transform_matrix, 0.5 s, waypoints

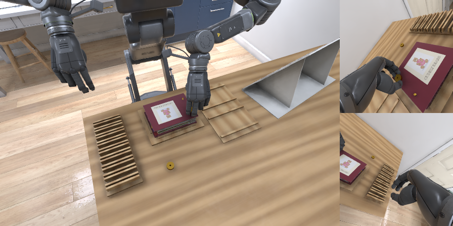R 421 -288 198, 0 0 -100, 100 1 0, 10, tips 15 34 124, 24 59 125, 7 59 125, -10 40 66, -22 39 60. L 496 18 60, 1 1 -100, -94 34 -1, 17, tips 16 -31 124, 23 -63 125, 6 -62 124, -10 -40 65, -21 -39 59. Base. Camera 864 -180 556, -59 19 -79, 31 95 0
right matrix: -0.012 1.000 0.000 0.421 1.000 0.012 0.001 -0.288 0.001 0.000 -1.000 0.198; gripper: 0.010; thumb: 0.015 0.034 0.124; index: 0.024 0.059 0.125; middle: 0.007 0.059 0.125; ring: -0.010 0.040 0.066; little: -0.022 0.039 0.060
left matrix: -0.345 -0.939 0.012 0.496 -0.939 0.345 0.007 0.018 -0.011 -0.009 -1.000 0.060; gripper: 0.017; thumb: 0.016 -0.031 0.124; index: 0.023 -0.063 0.125; middle: 0.006 -0.062 0.124; ring: -0.010 -0.040 0.065; little: -0.021 -0.039 0.059
base: 0.000 0.000 0.000

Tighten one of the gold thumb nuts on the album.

right matrix: -0.011 1.000 0.001 0.422 1.000 0.011 0.002 -0.289 0.002 0.001 -1.000 0.197; thumb: 0.016 0.034 0.125; middle: 0.007 0.060 0.125; little: -0.021 0.039 0.059
left matrix: -0.900 -0.437 0.009 0.497 -0.437 0.900 -0.013 0.017 -0.003 -0.015 -1.000 0.060; gripper: 0.000; thumb: 0.017 -0.057 0.114; index: 0.022 -0.051 0.120; middle: 0.006 -0.051 0.119; ring: -0.010 -0.040 0.060; little: -0.020 -0.040 0.054
